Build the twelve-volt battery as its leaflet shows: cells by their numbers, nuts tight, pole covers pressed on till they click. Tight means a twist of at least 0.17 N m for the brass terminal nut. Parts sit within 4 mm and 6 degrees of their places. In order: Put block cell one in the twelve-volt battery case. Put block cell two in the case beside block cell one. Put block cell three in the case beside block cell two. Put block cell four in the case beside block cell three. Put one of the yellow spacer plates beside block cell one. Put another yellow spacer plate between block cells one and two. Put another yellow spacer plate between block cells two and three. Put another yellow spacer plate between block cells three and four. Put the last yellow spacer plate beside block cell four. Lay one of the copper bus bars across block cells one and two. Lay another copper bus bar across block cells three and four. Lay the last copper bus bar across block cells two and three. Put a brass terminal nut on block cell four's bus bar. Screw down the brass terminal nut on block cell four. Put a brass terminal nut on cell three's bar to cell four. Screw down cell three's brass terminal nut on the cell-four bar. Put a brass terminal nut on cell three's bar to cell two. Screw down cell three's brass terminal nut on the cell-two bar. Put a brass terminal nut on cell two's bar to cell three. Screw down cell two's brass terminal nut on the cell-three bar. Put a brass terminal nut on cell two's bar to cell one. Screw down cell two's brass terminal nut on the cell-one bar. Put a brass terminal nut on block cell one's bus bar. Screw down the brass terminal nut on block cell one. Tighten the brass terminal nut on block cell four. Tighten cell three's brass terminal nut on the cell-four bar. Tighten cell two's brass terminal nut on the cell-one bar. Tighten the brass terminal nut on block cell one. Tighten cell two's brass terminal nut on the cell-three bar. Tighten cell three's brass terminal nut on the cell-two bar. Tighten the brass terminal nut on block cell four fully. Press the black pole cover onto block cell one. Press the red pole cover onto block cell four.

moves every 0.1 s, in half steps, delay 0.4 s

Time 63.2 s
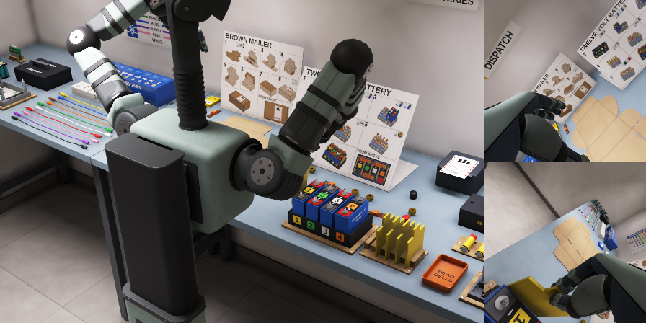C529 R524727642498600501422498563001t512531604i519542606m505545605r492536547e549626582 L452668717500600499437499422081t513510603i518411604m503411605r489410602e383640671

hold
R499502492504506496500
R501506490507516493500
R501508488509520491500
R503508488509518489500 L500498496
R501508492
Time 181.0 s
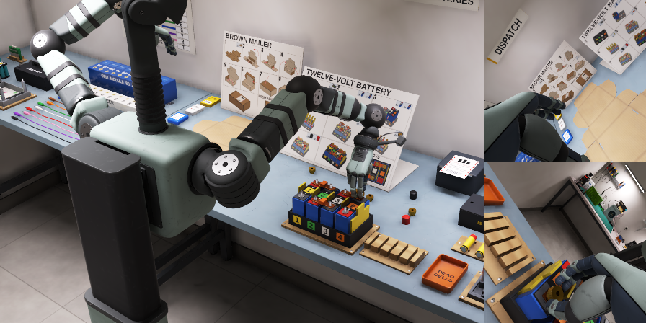C529 R564736623499600499469499405023t512521604i520556605m506558605r492536547e521654611 L428668714500600499438499422081t513510603i518411604m503411605r489410602e359640667

R500498498502388500500i500501500e470446477
R500498496500388498500r500499503e497448462
R502500496500386498500
R502500496502384500500
R500498498502386500500r500500501
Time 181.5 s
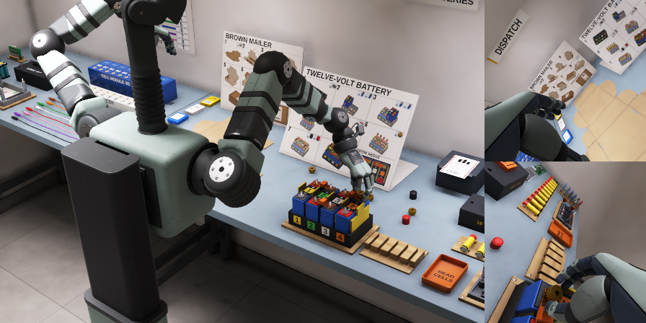C529 R564736623499600500567500426025t512520604i520558605m506558605r492534554e507639610 L428668714500600499438499422081t513510603i518411604m503411605r489410602e360640667

R500498498502392498500
R500500498502400498500e566478428
R502500496500404500500
R504498496500404500500
R502498496500402498500
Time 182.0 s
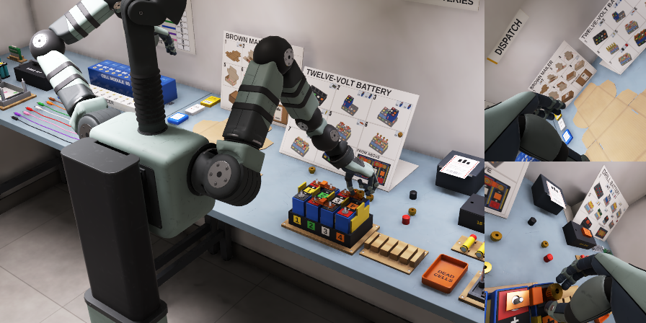C529 R563737622499600500598501521026t512520604i520558605m506558605r492534555e511627597 L428668714500600499438499422081t513510603i518411604m503411605r489410602e360640667

R502498498500396498500
R500500498500390500500
R500500498502386500500
R500498498502384500500
R500498498500384500500
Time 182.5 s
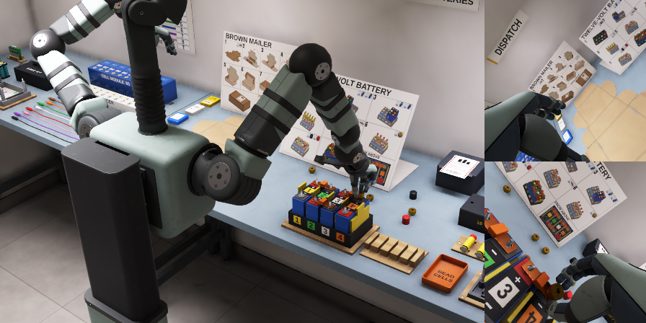C529 R563736622499600500543500590026t512520604i520558605m506558605r492534556e530628575 L429668714500600499438499422081t513510603i518411604m503411605r489410602e360640668

R500500498500386500500
R498500498500386500500
R498498498500386500500
R500498498500386500500
R500500496500386498500
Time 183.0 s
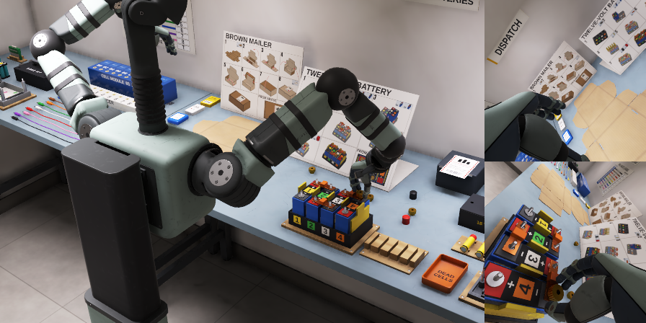C529 R564736622499600500442499581026t512520604i520558605m506558605r492534556e543642574 L429668714500600499438499422081t513510603i518411604m503411605r489410602e360640668

R500500496500386498500
R500498498500388498500
R500498498500388498500e475528559
R496498498498386498500e458500570
R496498498498388498500e441484580
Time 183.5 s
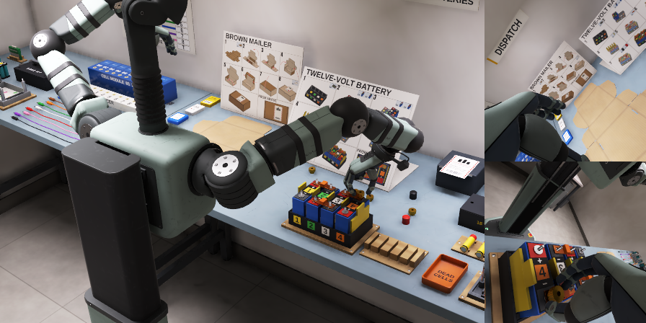C529 R564737623499600500401499487026t512520604i520558605m506558605r492534556e548663583 L429668714500600499438499422081t513510603i518411604m503411605r489410602e359640667

R498498500500392498500e437490576
R498496498500428500500
R498498496498472502500
hold
hold
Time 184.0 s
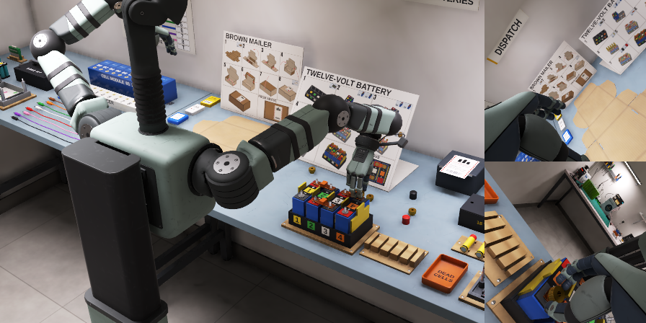C529 R565736623500600500461500408026t512520604i520558605m506558605r492534556e536665601 L428668714500600499438499422081t513510603i518411604m503411605r489410602e360640667

R499502494500506498500t500501500m500499500
R497502494500512498500t500505500i500497500m500495500e500498500
R498500496500528500500i500496500
R500498496502546500500t500505500m500495500
R499500494502574500500t500504500i500496500m500497500
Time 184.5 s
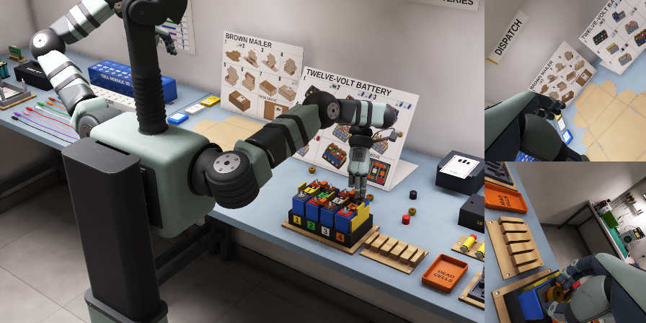C529 R565736623499600499471499404025t512520604i520558605m506558605r492534556e535665603 L429668714500600499438499422081t513510603i518411604m503411605r489410602e359640667

R499500494500600500500t501505499i500499500m499497499
R499498494500612502500t502516494i499494498m499491496r500500498
R499500494500612502500t504527489i498489496m499487493
R499498494500612500500t505525489r500500497
R497498494500612500500t505524490m500487494
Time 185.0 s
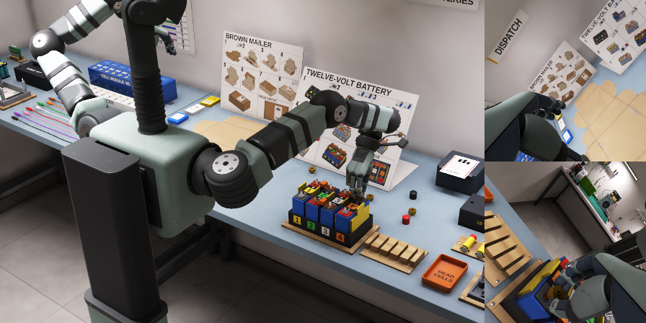C529 R564737623499600499425499434017t511524605i520554605m506554606r492534556e541662594 L428668714500600499438499422081t513510603i518411604m503411605r489410602e359640667

R497498494500612500500i499489496r500500498
R497498494500612500500r500500498
R498498496500614500500t505522492i499490497m499488495r500500498e493444426
R498498496500614500500t505520492i498491497r500500498
R498498496500614500500t505519493i498492497m498489495r500500498
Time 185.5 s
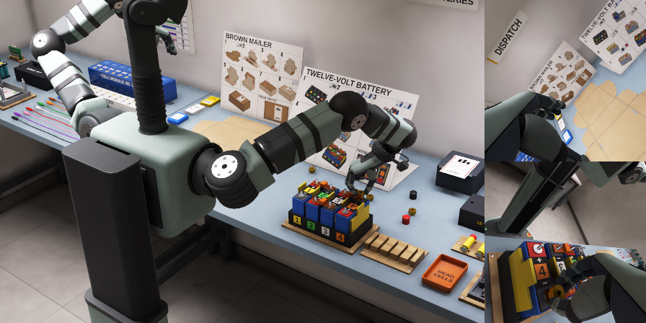C529 R564737623498600500405498530013t511527604i519553605m506553605r492534552e547652576 L429668714500600499438499422081t513510603i518411604m503411605r489410602e359640667

R498498496500614500500t505517494i498493498m499490496r500500498
R498498498500612498500t505516495i499493498m499491496r500501498e472456480
R498498498500612500500t505515495
R500498498500610500500r500501499
R500498498500604500500r500501499
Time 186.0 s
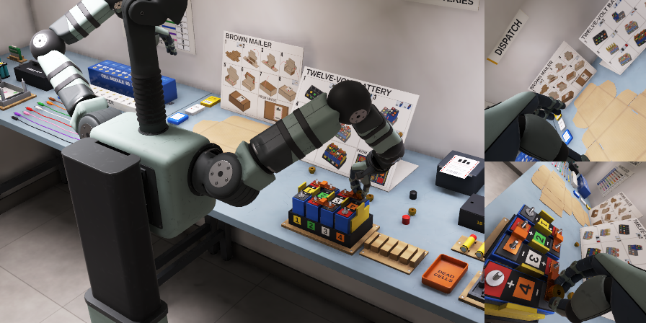C529 R563737623498600501480499598013t511527604i520553605m505553605r492534549e544639558 L429668714500600499438499422081t513510603i518411604m503411605r489410602e360640667

R500498498500600500500t503517494i498491497
R498498500500598500500t503518494m500490496
R500498500500596498500t502519493i498490497
R500498500500600498500
R500498500500604500500
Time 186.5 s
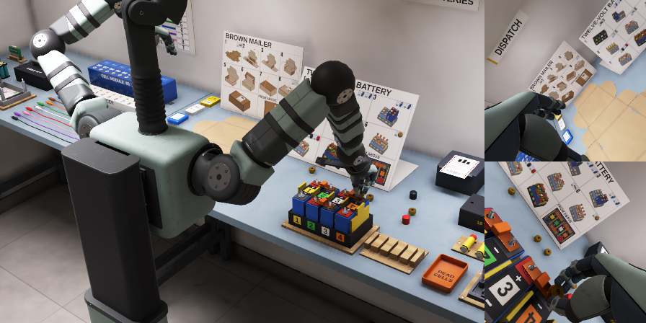C529 R563737622498600501570501571014t513527604i520554605m505552605r492536547e534629568 L429668714500600499438499422081t513510603i518411604m503411605r489410602e360640667

R502498500500610500500
R502498500500612500500t503518494i499491497m499491496
R504498500500614500500
R504498498500612500500t503516495i499493498m499492497
R502498498500614500500
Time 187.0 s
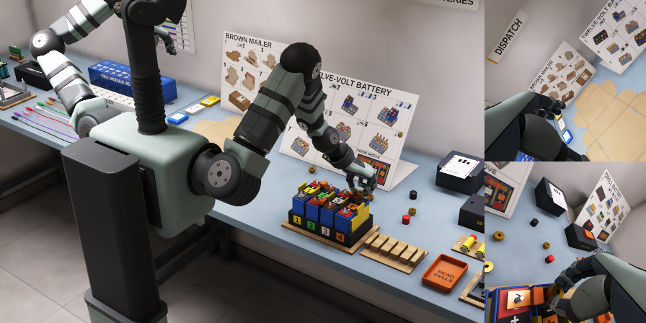C529 R564737622499600500599501485014t512526604i519553605m506552605r492536547e521631594 L428668714500600499438499422081t513510603i518411604m503411605r489410602e360640668

R502498496500614500500t503516495i499494498m500494497
R504498496500614500500t502515495
R502498496500614500500t502514495i499494498e496596549
R500500498500612500500t502514496m499494498
R500498498500612500500t503515495
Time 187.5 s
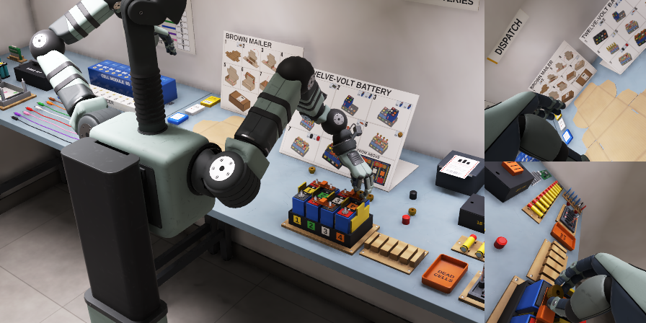C529 R564737623500600499537500407014t512526604i519553605m505552605r492536547e521647607 L428668714500600499438499422081t513510603i518411604m503411605r489410602e360640667

R500498498502612500500t503518494i499493498m499492497e543546482
R501498494502612500500e564510454
R501498492500612502500e571498439
R501496494500598502500e565496438
R501496494500556502500
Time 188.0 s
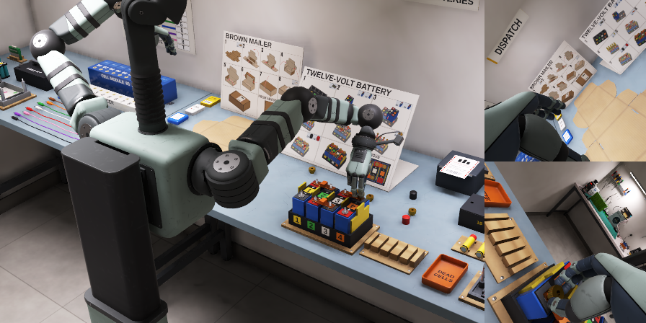C529 R564737623500600499445499416014t512526604i519553605m505552605r492536547e523666614 L428668714500600499438499422081t513510603i518411604m503411605r489410602e360640667

Rt504516495m500493497
Rt504514496i499494498m500494497
R498498498500500498500t504515495m500493497
Rt504514495
Rt503510497i500496498m500496498
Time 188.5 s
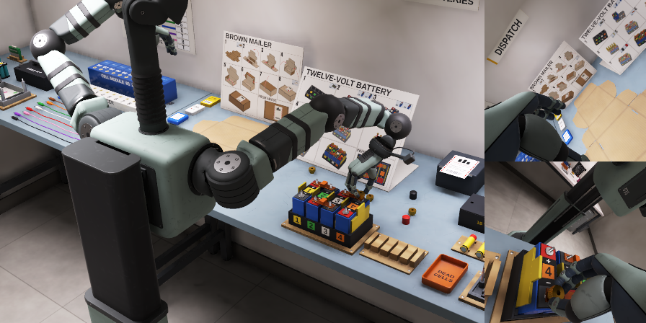C529 R564737622498600499402498478014t511526604i519553605m505552605r492536547e537666601 L429668714500600499438499422081t513510603i518411604m503411605r489410602e359640667

Ri500495498
Rt501507498i500497499m500497499
R500496496502498500500t500502500i499499500m500499500
R500494496502492500500t500499500i499500500m500499500e502490496
R500496496500484500500i499500500m500500499e498486498
R500496496500468500500t500499500i500501500m500501500
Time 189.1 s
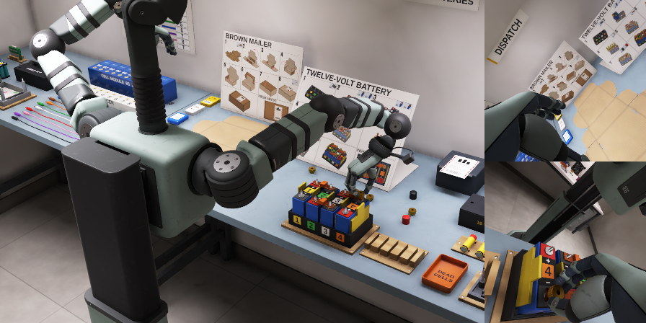C529 R564737623499600499402499478014t512526604i520553605m505552605r492536547e537666601 L429668714500600499438499422081t513510603i518411604m503411605r489410602e359640667

R500498496500432498500t500499500i500501500
R498500498500400498500t500497500i500504500m500503500
R498498500500390500500i500503500m500503499
R498498498500386500500i500501500
R498498498500386500500t500498500r500499503
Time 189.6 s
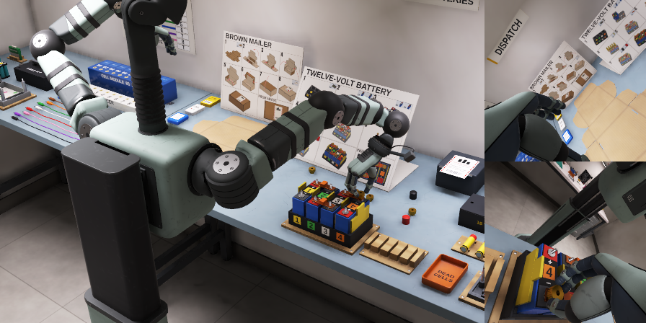C529 R565736622499600500409499459018t512524604i519555605m504555606r492536547e534662603 L429668714500600499438499422081t513510603i518411604m503411605r489410602e359640667

R498498496500386500500t501499500i501500500m501501500r500498505
R500498496500386498500r500498506
R500500498502388498500r500499505
R500500498502386500500e462444481
R500500496500388500500r500500502e483446469
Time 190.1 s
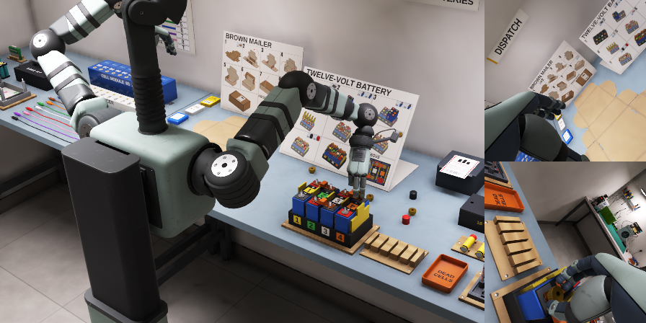C529 R564736623499600499489499401024t512521604i519557605m504558605r492535549e516650612 L428668714500600499438499422081t513510603i518411604m503411605r489410602e359640667

R502500496500386498500e500448460
R500500498500386498500
R500500498500386500500
R500498498502388500500
R500498498502394500500
